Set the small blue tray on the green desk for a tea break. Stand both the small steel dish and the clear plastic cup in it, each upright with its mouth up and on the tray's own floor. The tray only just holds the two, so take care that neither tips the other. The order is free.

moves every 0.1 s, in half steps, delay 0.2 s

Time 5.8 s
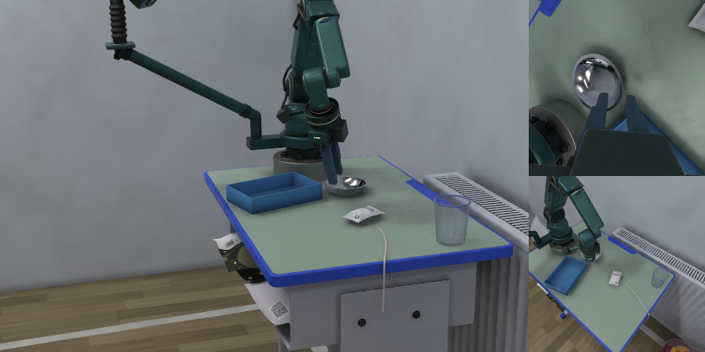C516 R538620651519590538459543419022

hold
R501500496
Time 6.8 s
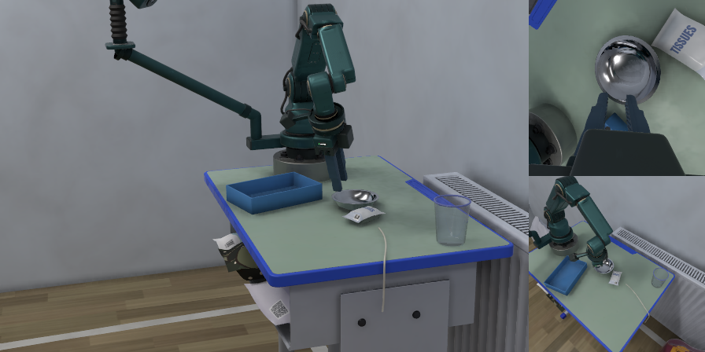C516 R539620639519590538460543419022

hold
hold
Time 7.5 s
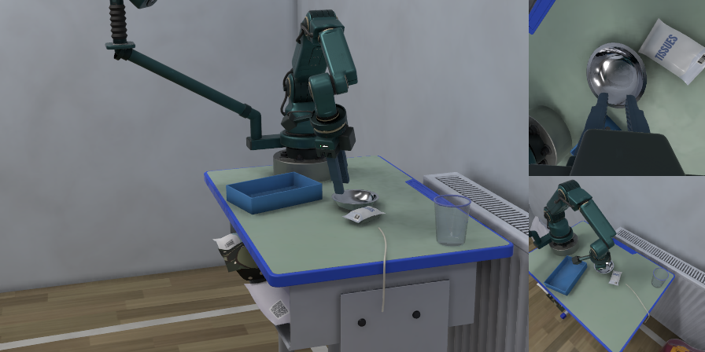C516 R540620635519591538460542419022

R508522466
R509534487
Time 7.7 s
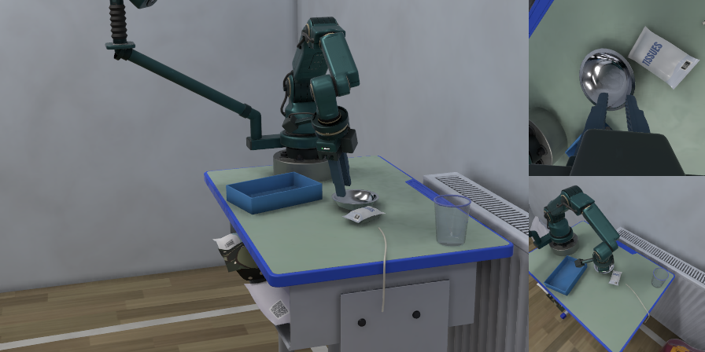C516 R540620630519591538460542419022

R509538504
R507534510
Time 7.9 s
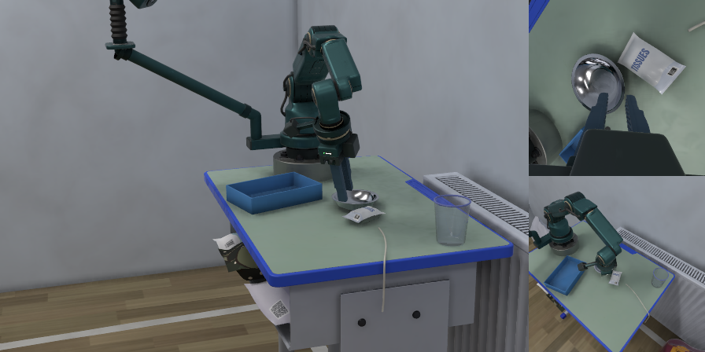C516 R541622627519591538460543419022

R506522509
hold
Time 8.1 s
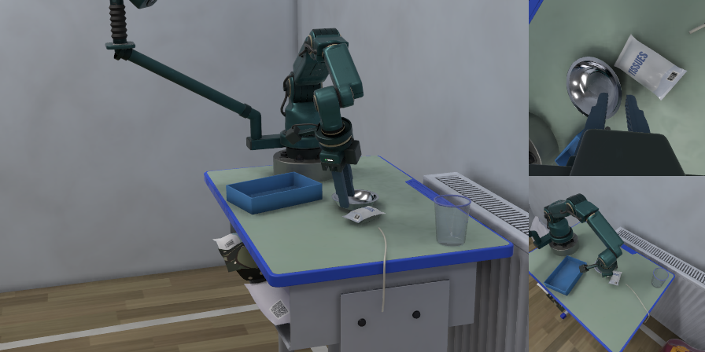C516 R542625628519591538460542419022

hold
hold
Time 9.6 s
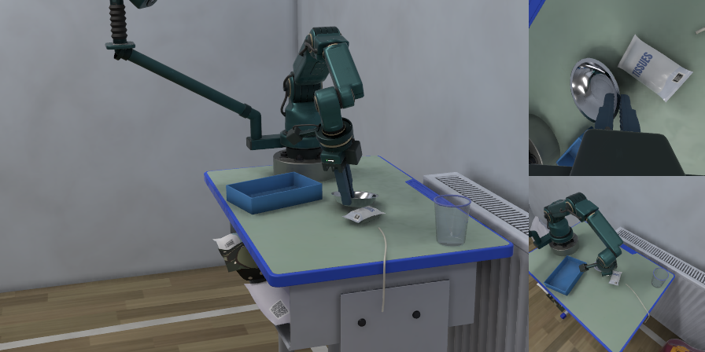C516 R542624629519590538460543419006

R454414529500520500500
R423438548500536500500
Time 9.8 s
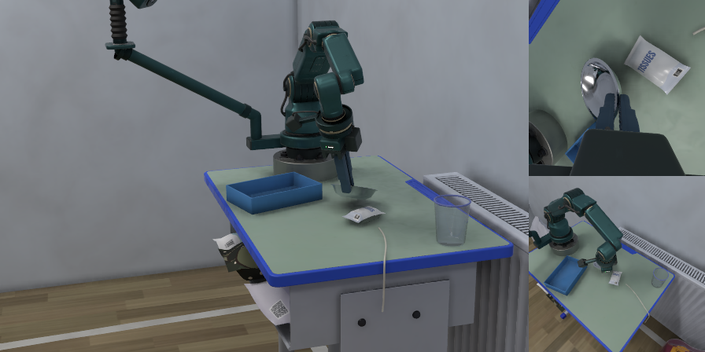C516 R542616629519591538459542419005

R396464565500548500500
R377484574502556501500
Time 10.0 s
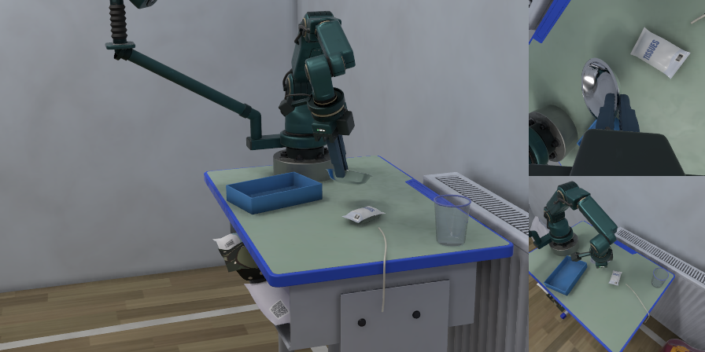C516 R539611630521591537456542421005

R372496577502558501500
R377504574503554502500
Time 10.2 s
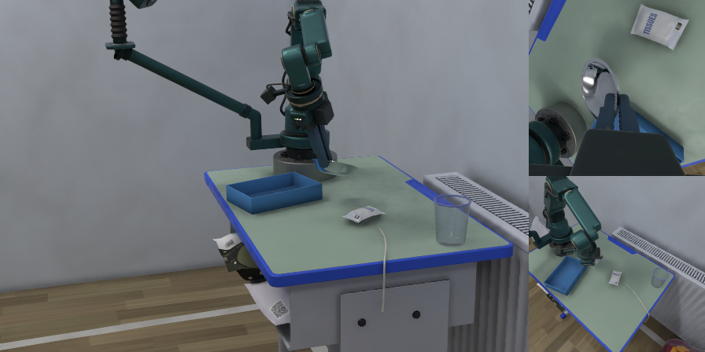C516 R529607636527591532444542429005

R392510567502548501500
R419520550502534501500
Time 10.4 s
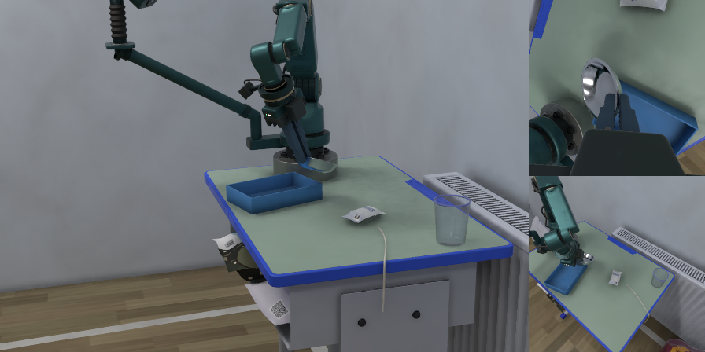C516 R521606641531591529435542436005

R446526533502522501500
R473522517502512501500
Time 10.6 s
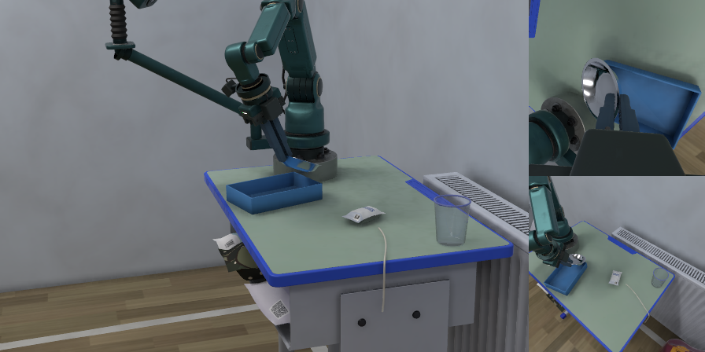C516 R510607648536591523425542449005

hold
hold
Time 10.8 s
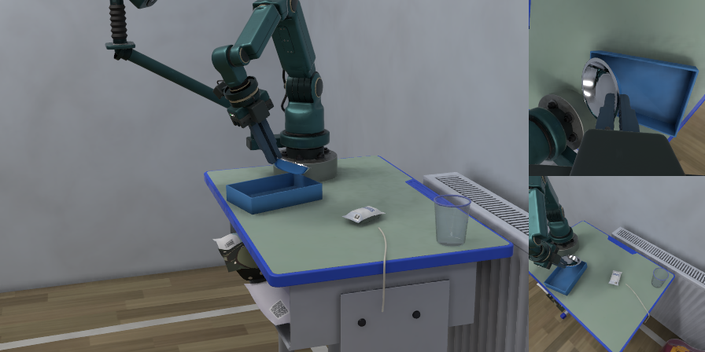C516 R506609650537591521422542453005

hold
hold
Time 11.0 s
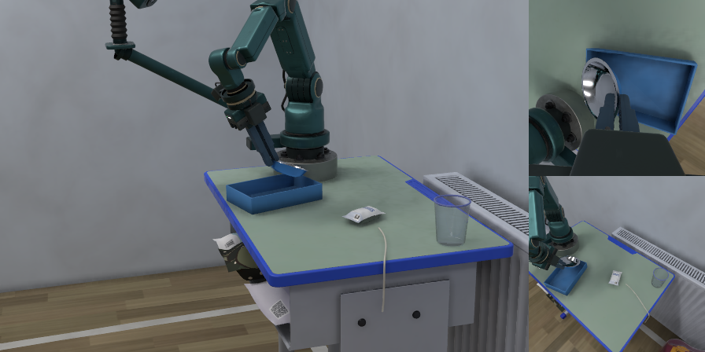C516 R505610651537591521422542455005

R500520500500500500506
R500538500
R500552500
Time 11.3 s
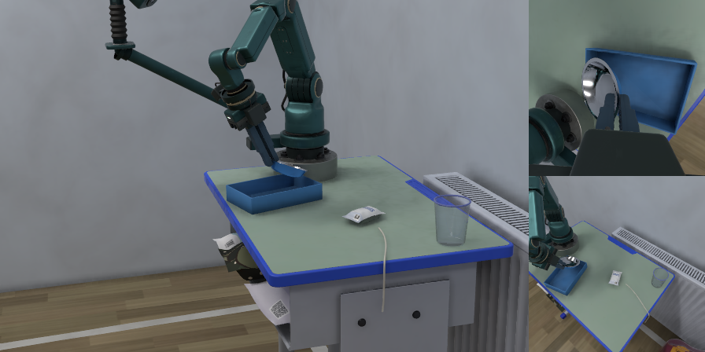C516 R505610651537591521421542455005

R498552499
R498548499
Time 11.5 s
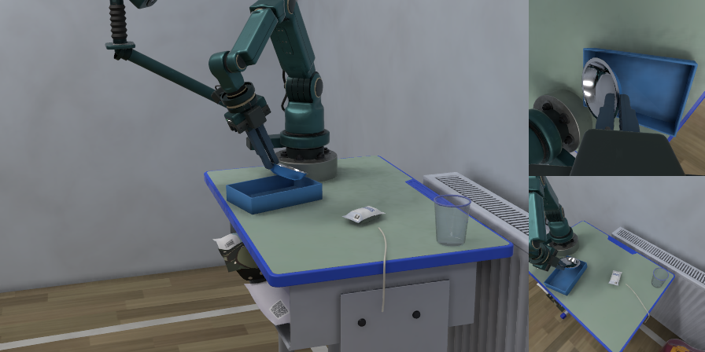C516 R505612651537591521421542455005

R497542498
R495536496
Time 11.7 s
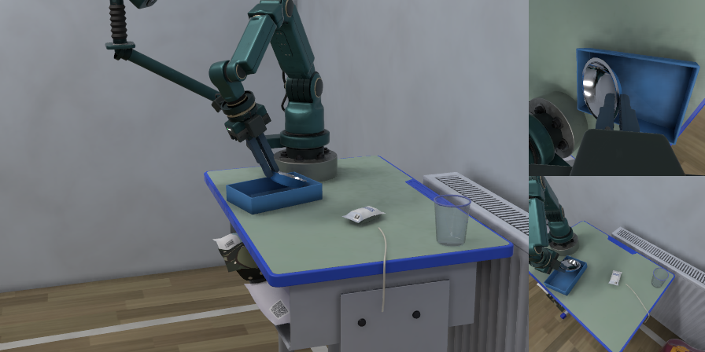C516 R505616651537590521422543455006

R492532497499500502506
R494528498499500502506
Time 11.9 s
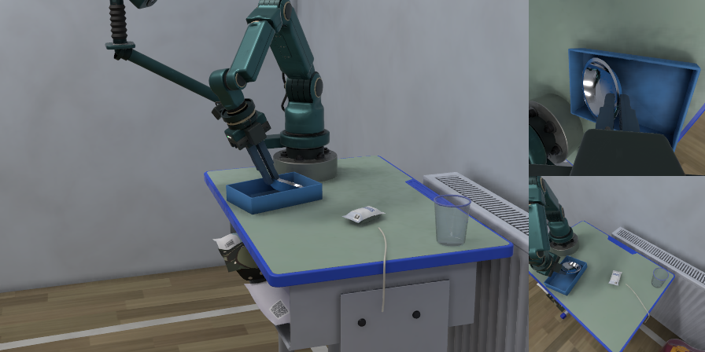C516 R505620651537591521422542455006

R495526496499500502506
R497518498500500500506
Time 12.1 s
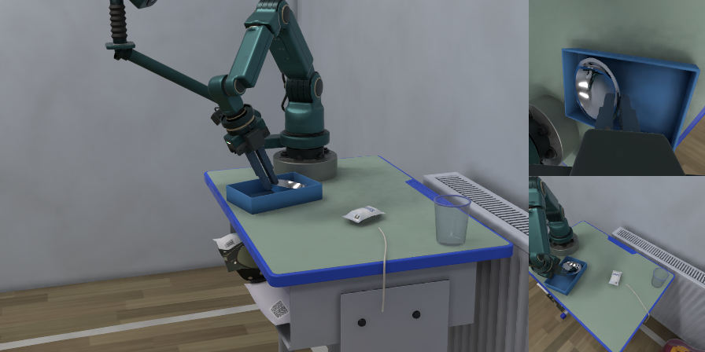C516 R504623650537590521422543455007

R498510499499500502506
R500504500499500502506
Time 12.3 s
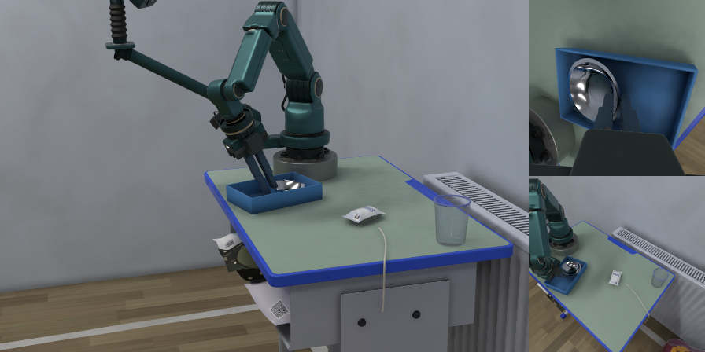C516 R504625650537590521422543455008

R500502500
hold
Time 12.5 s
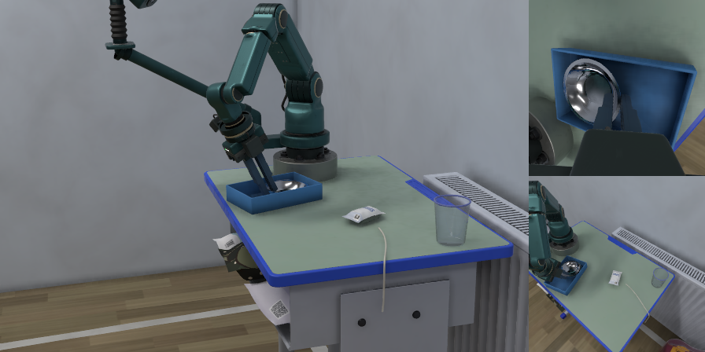C516 R504626650537590521422543455009

hold
hold
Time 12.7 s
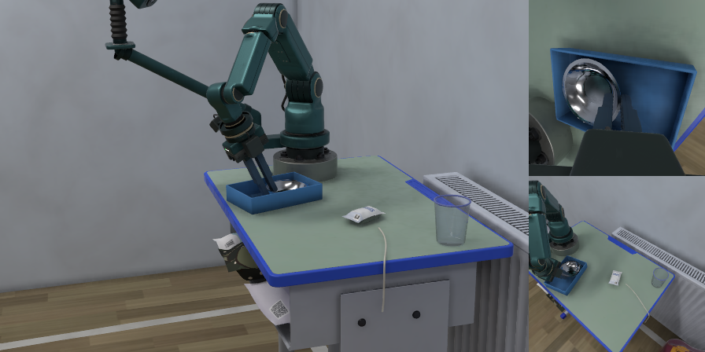C516 R504626650537590521421543455009

hold
R500502500500500500513
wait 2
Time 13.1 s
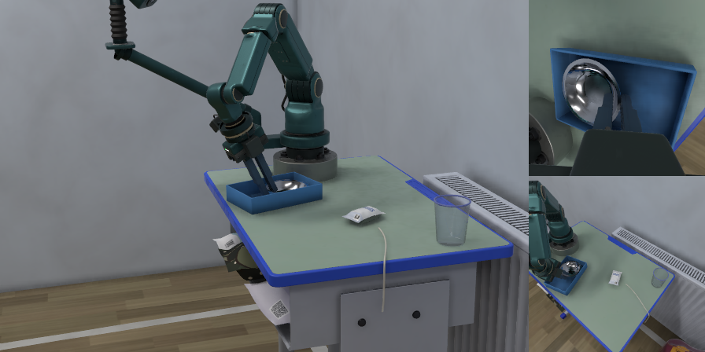C516 R504626650537590521421543455009

hold
R497492498
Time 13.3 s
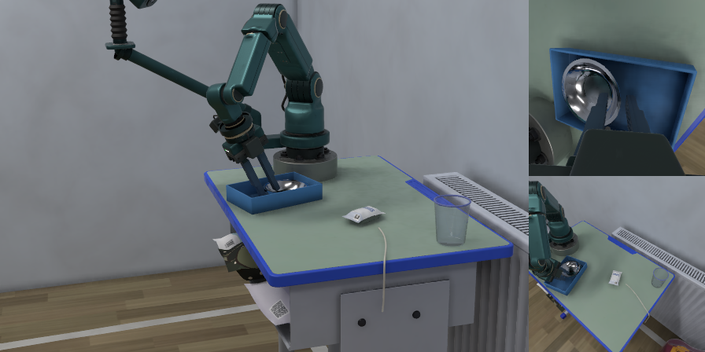C516 R503627650537590521422543455022

R492476494
R490458493
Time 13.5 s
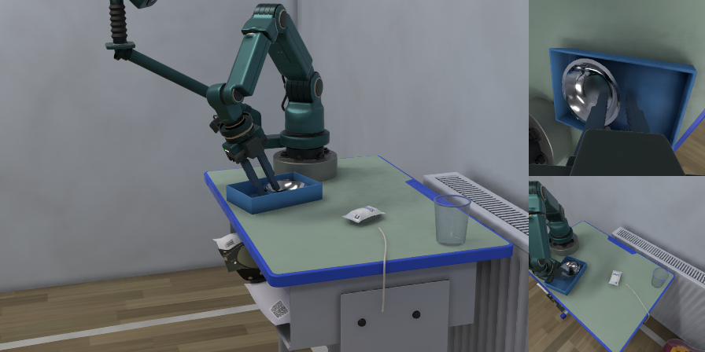C516 R503627650537590521421543455022

R491438491
R510430483496502502510
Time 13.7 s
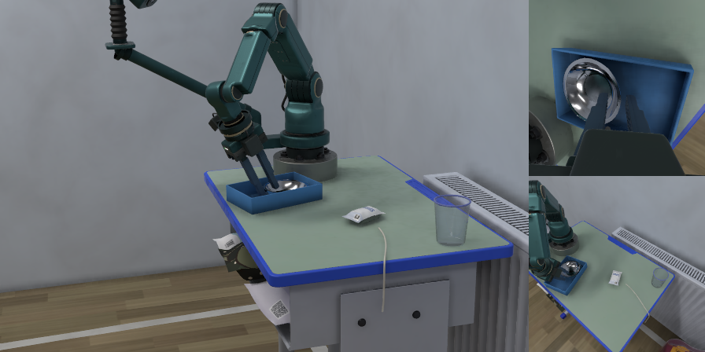C516 R503625649537591521421543455022

R539432464490506503500
R574446440482510504515
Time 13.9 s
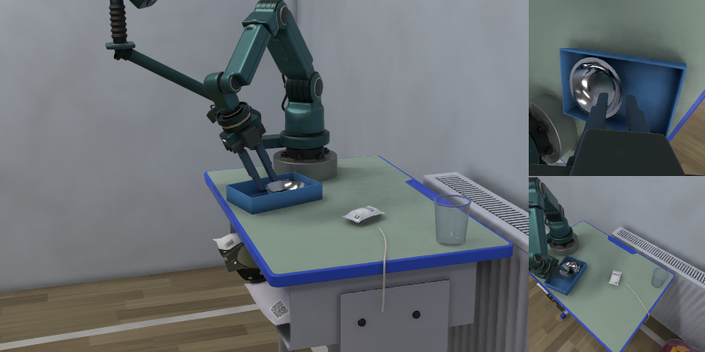C516 R502620649537591521421542455027

R602460421478514503500
R620472407474516506513
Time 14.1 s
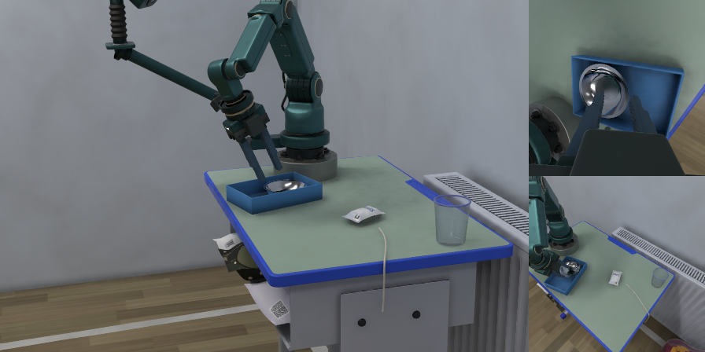C516 R505614646536592517420540455045

R629478398471516506500
R633482396469516505509
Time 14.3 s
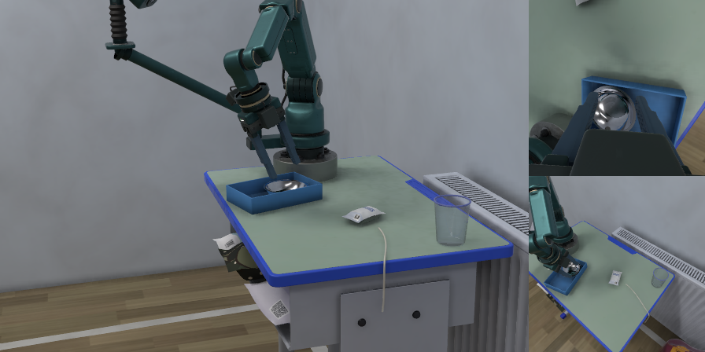C516 R511612641535593512418537455047

R634482395468516504500
R634482395466516505506
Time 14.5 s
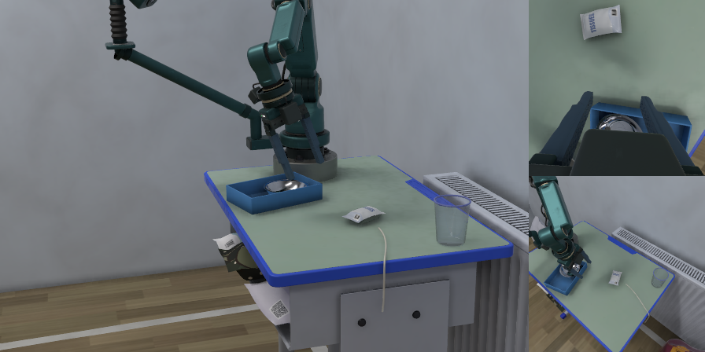C516 R524609631533594501415530457069

R634482395468516506500
R634482395468514506504
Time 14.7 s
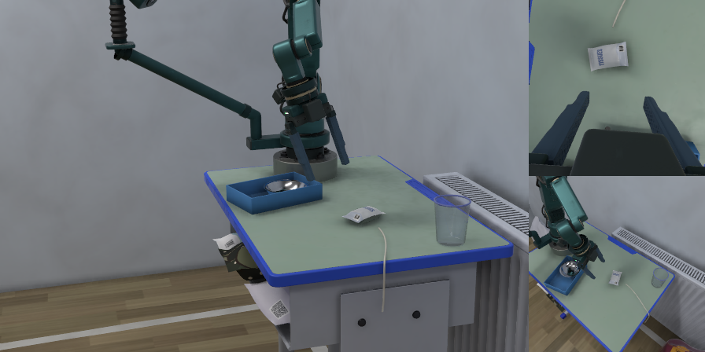C516 R535608623531595492413525458075

R634480395468514506500
R634480395466512505500
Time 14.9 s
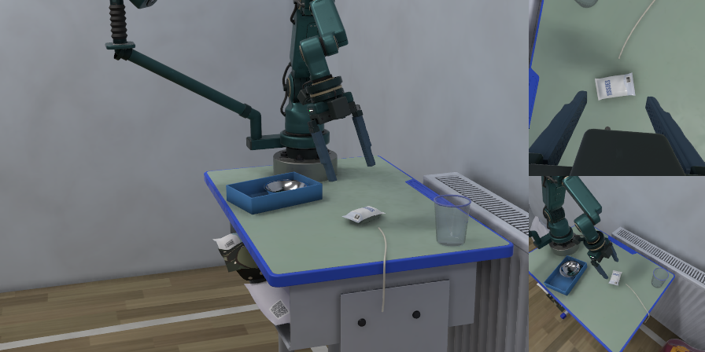C516 R545607614528594483410519460079

R634480395465512507500
R629486398468510506500
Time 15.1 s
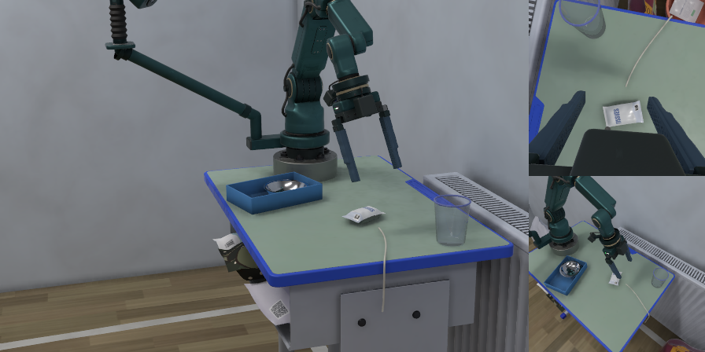C516 R556605606525593474409514462079

R618494406470510508500
R595508424475508504500
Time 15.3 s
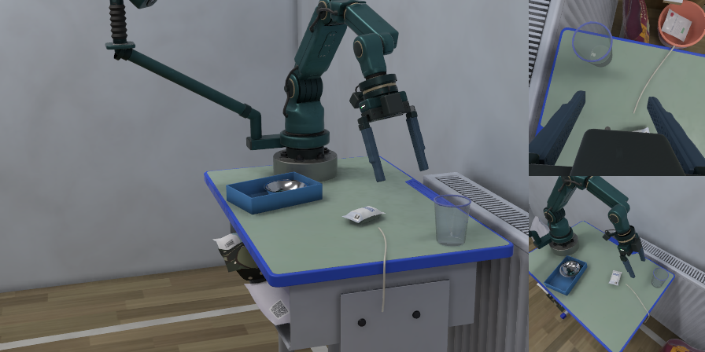C516 R566603597522591465407508464079

R567520445480506503500
R539524467
